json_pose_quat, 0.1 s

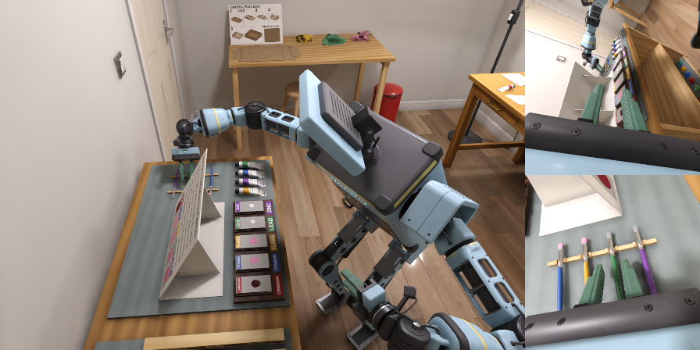R 535 -564 50, 34 62 -71, 87 -49 0, 26. L 416 231 192, -13 -97 -21, -12 22 -97, 28. Base. Camera 887 565 972, -42 -65 -63, -83 55 -1
{"right": {"position": [0.535, -0.564, 0.050], "rotation": [0.195, -0.798, -0.465, -0.329], "gripper": 0.026}, "left": {"position": [0.416, 0.231, 0.192], "rotation": [0.089, 0.006, -0.777, 0.623], "gripper": 0.028}, "base": [0.000, 0.000, 0.000]}

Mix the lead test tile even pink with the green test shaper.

{"right": {"position": [0.541, -0.557, 0.033]}}
